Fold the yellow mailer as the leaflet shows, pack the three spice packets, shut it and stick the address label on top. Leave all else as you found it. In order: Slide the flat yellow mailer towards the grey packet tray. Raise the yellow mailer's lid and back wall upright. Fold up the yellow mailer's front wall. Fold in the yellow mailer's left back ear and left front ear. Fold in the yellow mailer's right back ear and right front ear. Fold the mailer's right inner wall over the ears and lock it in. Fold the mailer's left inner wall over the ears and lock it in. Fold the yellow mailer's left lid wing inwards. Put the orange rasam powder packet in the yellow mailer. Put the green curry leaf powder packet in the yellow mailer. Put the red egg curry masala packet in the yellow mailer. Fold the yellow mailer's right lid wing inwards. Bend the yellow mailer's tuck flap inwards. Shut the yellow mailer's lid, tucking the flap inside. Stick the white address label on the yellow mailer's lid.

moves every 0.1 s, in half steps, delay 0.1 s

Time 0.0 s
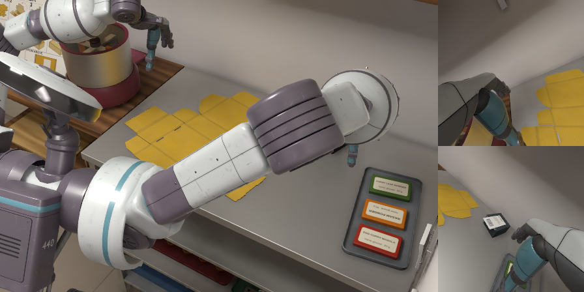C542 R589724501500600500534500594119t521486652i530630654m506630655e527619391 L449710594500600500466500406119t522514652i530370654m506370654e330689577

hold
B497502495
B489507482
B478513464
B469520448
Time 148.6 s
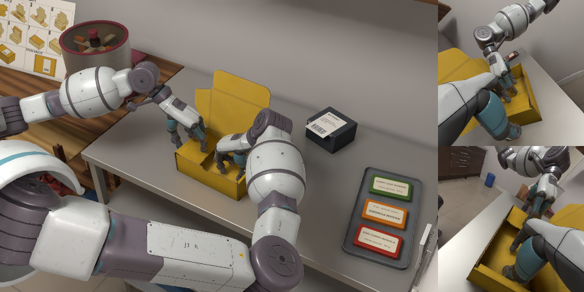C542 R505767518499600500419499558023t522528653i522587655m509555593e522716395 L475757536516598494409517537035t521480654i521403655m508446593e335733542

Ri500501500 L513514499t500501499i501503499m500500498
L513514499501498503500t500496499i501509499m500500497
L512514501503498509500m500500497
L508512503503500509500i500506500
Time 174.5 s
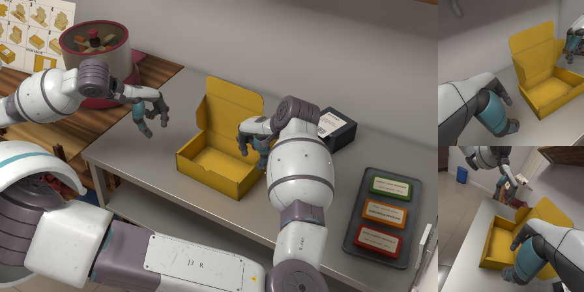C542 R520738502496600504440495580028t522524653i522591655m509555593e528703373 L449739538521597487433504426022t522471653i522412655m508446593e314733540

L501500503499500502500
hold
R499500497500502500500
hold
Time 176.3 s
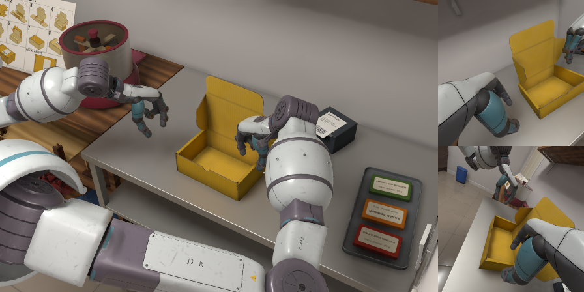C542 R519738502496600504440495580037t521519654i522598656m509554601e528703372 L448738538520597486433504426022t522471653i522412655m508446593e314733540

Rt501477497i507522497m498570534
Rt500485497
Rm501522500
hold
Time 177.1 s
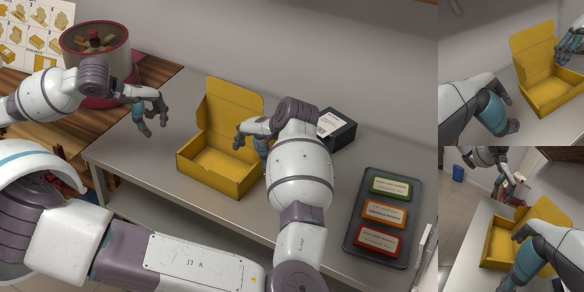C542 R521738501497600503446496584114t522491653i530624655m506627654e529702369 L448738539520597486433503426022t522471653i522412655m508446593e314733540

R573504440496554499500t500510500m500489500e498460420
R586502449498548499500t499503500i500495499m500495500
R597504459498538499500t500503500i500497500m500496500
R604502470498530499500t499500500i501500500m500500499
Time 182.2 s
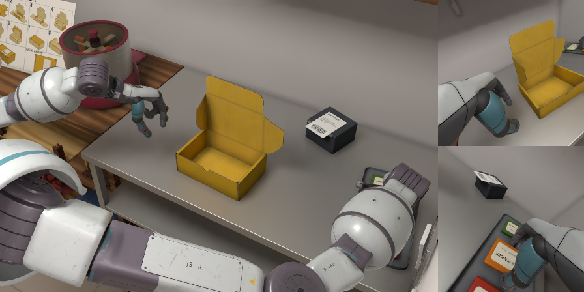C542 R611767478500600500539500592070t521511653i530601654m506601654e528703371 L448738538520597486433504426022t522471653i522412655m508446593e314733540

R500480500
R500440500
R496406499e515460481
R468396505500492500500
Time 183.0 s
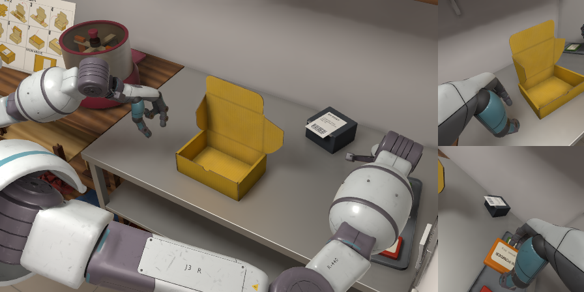C542 R594741481501600500527500596070t522511653i530601654m506601654e530694360 L448738538520597486433503426022t522471653i522412655m508446593e314733540

R386484516499476502500e497490469
R384492512501476503500
R384494509501478503500t500510500
R384500505501478503500
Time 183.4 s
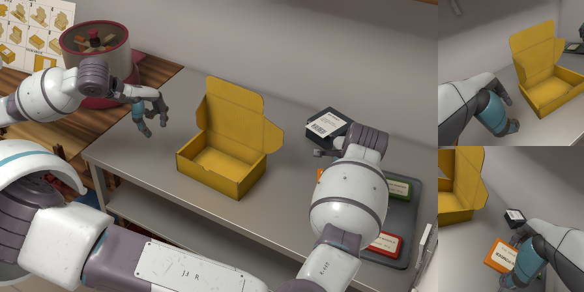C542 R573739483501600500512500599070t522511653i530601654m506601654e529692354 L448738538520597486433503426022t522471653i522412655m508446593e314733540

R383500507501478503500
R384500509501476503500
R385500515499472502500
R389500527499468502500e502512523
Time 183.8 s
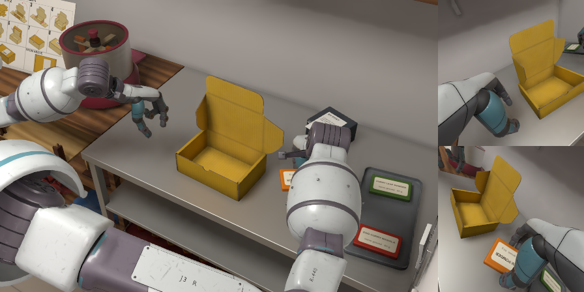C542 R549739485501600500496500600070t521511654i530601654m506601654e528692349 L448738538520597486433503426022t522471653i522412655m508446593e314733540

R394502540499462504500e505520544
R412502550501452503500e506528567
R431504557499442502500e506534585 L500502500
R444504559499438502500
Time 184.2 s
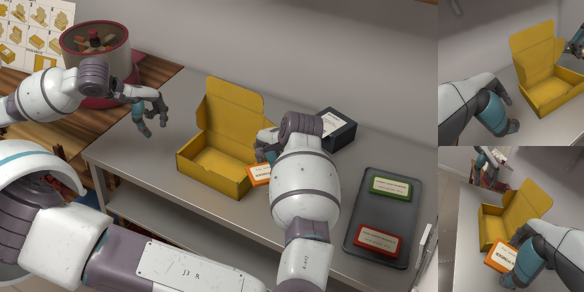C542 R529739493501600500465500594070t521511654i530601654m506601654e528696357 L448738538520597486433503426022t522471653i522412655m508446593e314733540

R449506560499440502500
R440510566500444500500
R427514574500452500500
R421520580500462500500
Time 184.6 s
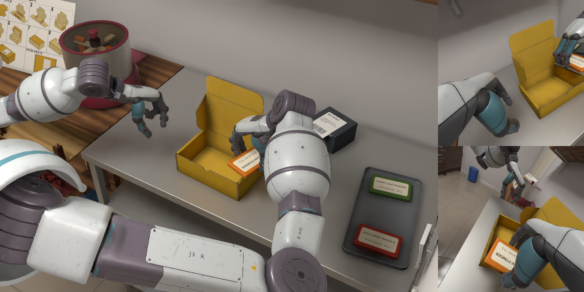C542 R516740507500600500429500571070t521511654i530601654m506601654e529703379 L448738538520597486433503426022t522471653i522412655m508446593e314733540

R427524574500474500500e485520595
R453518546500486500500
R483506515500496500500
hold
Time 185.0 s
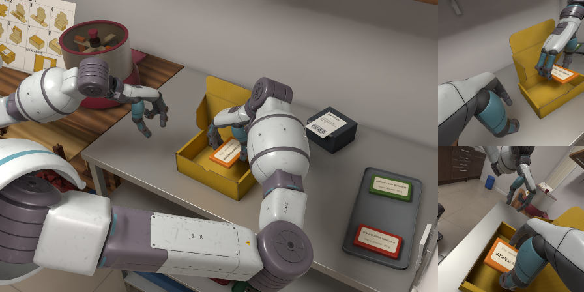C542 R504745519500600499418500557070t521511654i530601654m506601654e526708398 L448739539520597486433503426022t522471653i522412655m508446593e314733540

hold
hold
hold
R492532516t499510499
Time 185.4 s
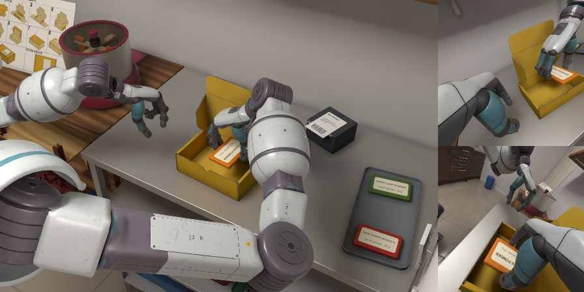C542 R504744519500600500419500558070t521511654i530601654m506601654e526708398 L448738538520597486433504426022t522471653i522412655m508446593e314733540

R487566527
R488590526
R497586515
R501566506
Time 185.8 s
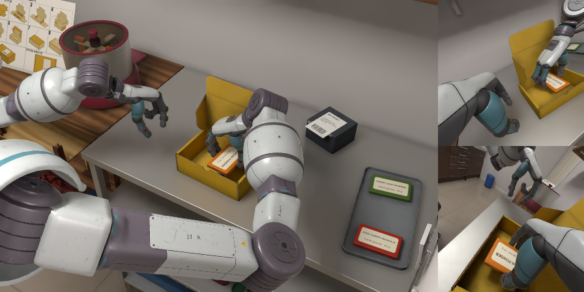C542 R502758523500600499419500558070t520511653i530601654m506602654e523713401 L448738538520597486433503426022t522471653i522412655m508446593e314733540

R502540504
R501524503
R500518500
R500510500
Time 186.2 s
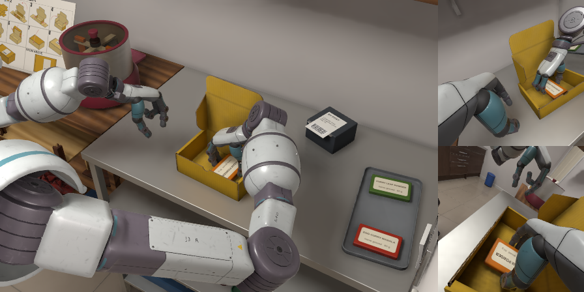C542 R502767524500600500419500558070t520511653i530601654m506602654e520717402 L448738538520597486433504426022t522471653i522412655m508446593e314733540

hold
R500500500
hold
Rt501507500i500496500m500497500
Rt500502500i500499500m500499500
Rt500499500i500501500m500501500
hold
Ri500501500m500501500
Rt500499500i500501500m500501500
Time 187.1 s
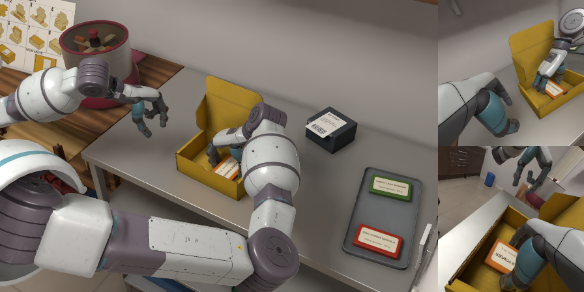C542 R503768524500600500419500558073t520509653i530603654m506603654e520718402 L448738538520597486433503426022t522471653i522412655m508446593e314733540

Rt500497500i500503500m500504500
Rt500493500i500508500m500509500
Rt501494500i500508500
Rt501498500
hold
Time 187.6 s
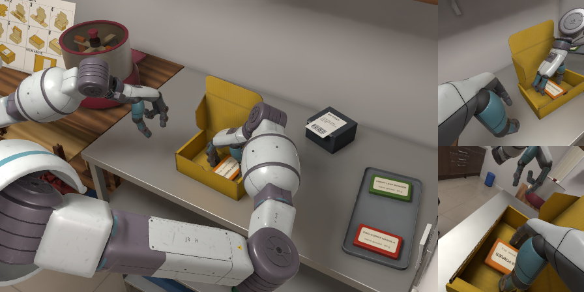C542 R503768524500600500419500558087t521503653i530610654m506611654e520718402 L448738538520597486433503426022t522471653i522412655m508446593e314733540

hold
hold
R500496500m500499500
R500490500e507490500
R500474500e509484501
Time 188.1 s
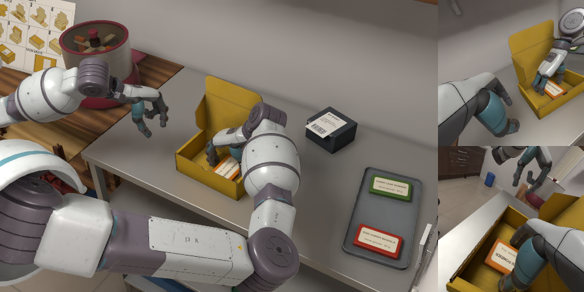C542 R502767524500600500419500558087t521504653i530611654m506612654e520718402 L448738538520597486433503426022t522471653i522412655m508446593e314733540

R501454498e510480499
R501422496500502500500e515470496
R500404486500506500500e520464487
R512404467500512500500e524462463
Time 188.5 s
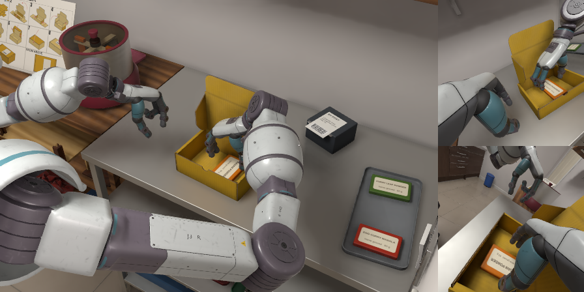C542 R503755523500600500419500559086t521504653i530611654m506611654e522713401 L448738538520597486433503426022t522471653i522412655m508446593e314733540

R530422443499518502500
R551448426499524502500
R565468420499532502500
R573486422499542502500
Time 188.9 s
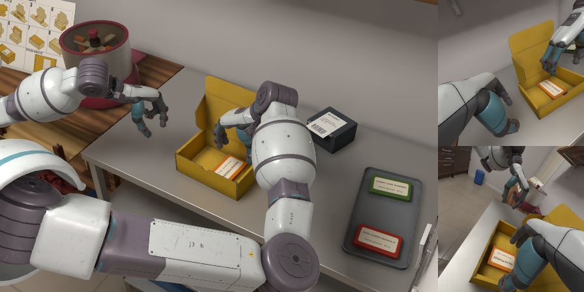C542 R512739509500600500432500573086t521504653i530611654m506611654e528704383 L448738538520597486433503426022t522471653i522412655m508446593e314733540

R577494427500552500500
R580498430500558500500e503464387
R579498435500558500500e499458396
R586498442500550500500
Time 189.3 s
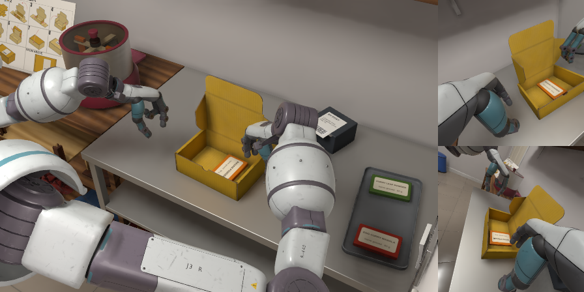C542 R529738494500600499466500594086t521504653i530611654m506611654e529697360 L448738538520597486433503426022t522471653i522412655m508446593e314733540

R596500453500542500500
R606504474500534500500
R610502496500526500500
R609502517501522498500
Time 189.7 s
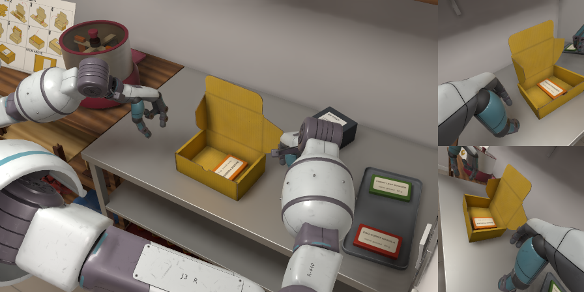C542 R550738487499600500492500600086t521504653i530611654m506611654e528694353 L448738538520597486433504426022t522471653i522412655m508446593e314733540

R608502528501518498500
R608502533499516497500e511506560
R607500535499516497500e512502565
R607500535499516497500
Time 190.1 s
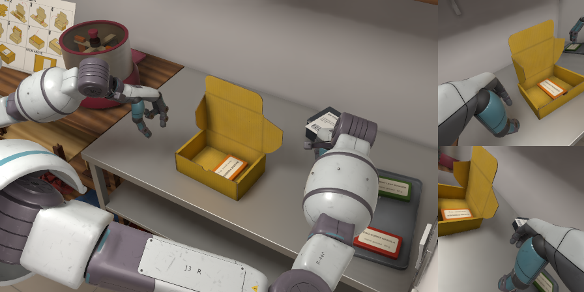C542 R571739492499600500504500600086t521504653i530611654m506611654e530696361 L448738538520597486433504426022t522471653i522412655m508446593e314733540

R607502535501516498500
R607504530501518498500
R609508524499520497500
R608516521499520497500
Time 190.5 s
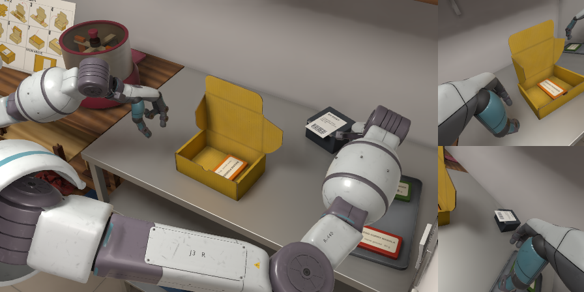C542 R593740498498600500517500599086t521504653i530611654m506611654e531696377 L448738538520597486433504426022t522471653i522412655m508446593e314733540

R607522520499518497500
R607530520501518496500
R599530517499518494500
R562520512498512496500
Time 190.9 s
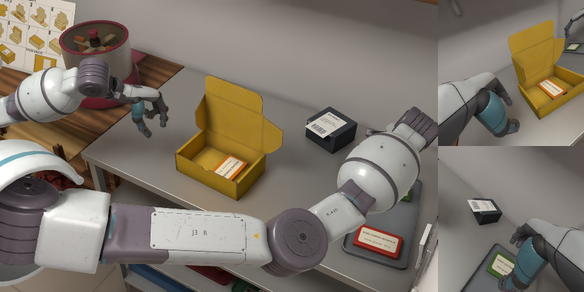C542 R617745502498600501531500595086t521504653i530611654m506611654e531694396 L448738538520597486433504426022t522471653i522412655m508446593e314733540

R521506509
hold
hold
hold
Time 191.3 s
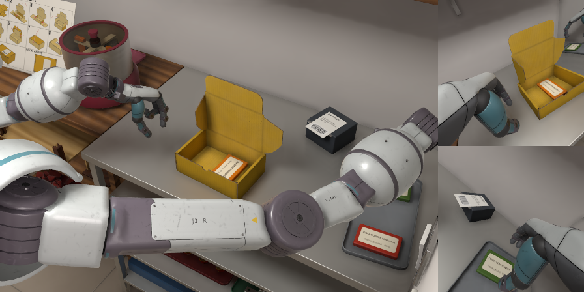C542 R622746502499600500534500594086t521504653i530611654m506611654e530692405 L448738538520597486433504426022t522471653i522412655m508446593e314733540

hold
R498532496
R497560491e494520491
R497578491
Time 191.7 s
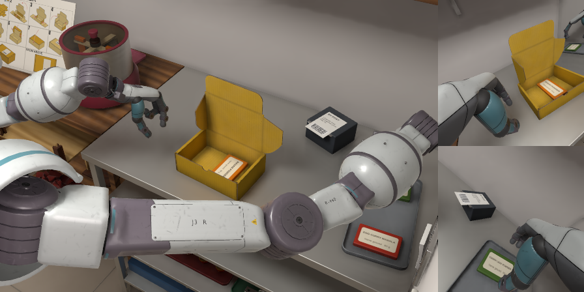C542 R621750502499600500534500594086t521504653i530611654m506611654e530693405 L448738538520597486433504426022t522471653i522412655m508446593e314733540

R501572496501500498500
R500560500
R500538500
R499518497
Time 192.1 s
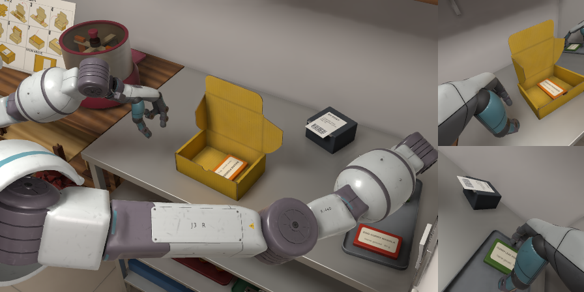C542 R621764501500600500534500594086t521504653i530611654m506611654e528698406 L448738538520597486433503426022t522471653i522412655m508446593e314733540

R498510496
R498508496
R498512496
hold
